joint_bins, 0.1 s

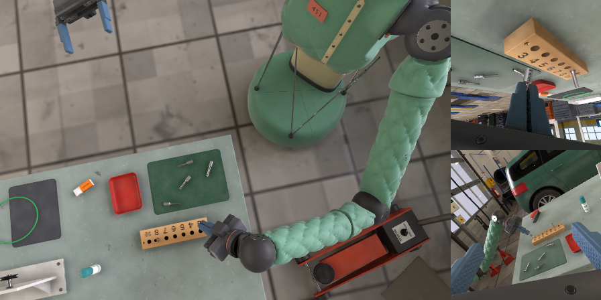R joints 3 66 23 123 -57 47 -14, 635 -430 327, 57 82 -7, 75 -56 -35, 110. L joints 46 24 -28 101 74 -88 -51, 827 58 89, 16 -70 -69, 96 -4 27, 2. Torso joints 551. Camera 783 105 1066, -17 -13 -98, -60 80 0

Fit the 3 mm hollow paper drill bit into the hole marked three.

128 128 128 128 128 128 128 255 126 127 131 127 128 131 137 0 128
